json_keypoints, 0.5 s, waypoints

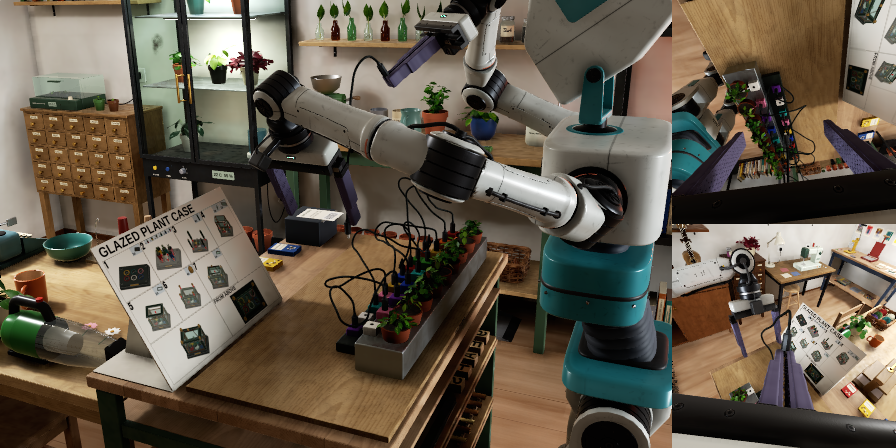R 425 127 533, 52 63 -57, 77 -64 0, 4. L 491 308 319, -3 -47 -88, 100 -6 0, 120. Base. Camera -57 1386 721, 41 -85 -33, -90 -43 -3
{"right": {"points": [361.8, 51.4, 602.3, 415.6, 134.5, 533.4, 433.7, 119.3, 533.4]}, "left": {"points": [494.4, 365.1, 424.1, 560.7, 303.7, 318.7, 421.4, 312.7, 318.3]}, "base": [0.0, 0.0, 0.000]}

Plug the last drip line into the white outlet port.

{"right": {"points": [359.8, 54.6, 602.1, 415.1, 136.1, 533.0, 430.5, 123.2, 533.0]}, "left": {"points": [494.5, 364.9, 424.3, 560.8, 303.5, 319.0, 421.6, 312.5, 318.5]}}
